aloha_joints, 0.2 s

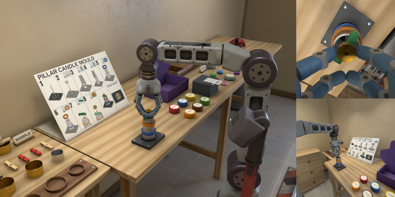R joints -22 -4 95 0 88 167, 645 144 141, 1 1 -100, -82 -57 -1, 23, tips 18 -18 146, 18 21 147, -18 7 143, -18 -7 143. Torso joints 34. Base. Camera 55 976 695, 52 -74 -43, -82 -58 0
[-0.377, -0.074, 1.665, 0.004, 1.543, 2.917, 0.18, 0.018, -0.018, 0.146, 0.018, 0.021, 0.147, -0.018, 0.007, 0.143, -0.018, -0.007, 0.143, 0.034, 0.000, 0.000, 0.000]

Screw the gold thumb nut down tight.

[-0.377, -0.075, 1.666, 0.004, 1.544, 2.873, 0.18, 0.018, -0.019, 0.146, 0.018, 0.020, 0.147, -0.018, 0.009, 0.143, -0.018, -0.008, 0.143, 0.034, 0.000, 0.000, 0.000]
